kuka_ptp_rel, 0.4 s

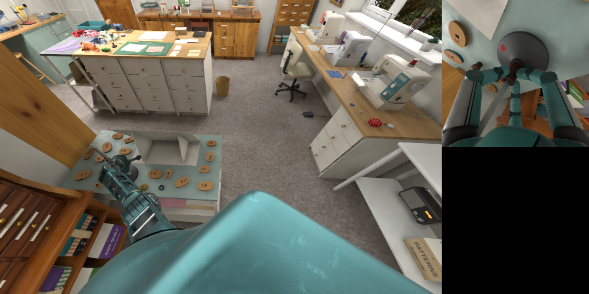R joints 2 42 43 -40 -38 -104, 734 -53 848, 43 8 -90, -61 76 -23, 19, tips 0 -21 152, 9 5 150, -18 10 152. Torso joints 694. Base. Head -54 53. Camera 73 -60 1581, 35 -49 -80, -81 -58 0

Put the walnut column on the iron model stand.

PTP_REL {A1 0.00, A2 0.10, A3 -0.24, A4 -0.09, A5 0.09, A6 0.12}
GRIP(17.7)
SET_thumb({thumb_x 0.0, thumb_y -4.6, thumb_z 1.7})
SET_middle({middle_x -5.2, middle_y 3.6, middle_z 2.4})
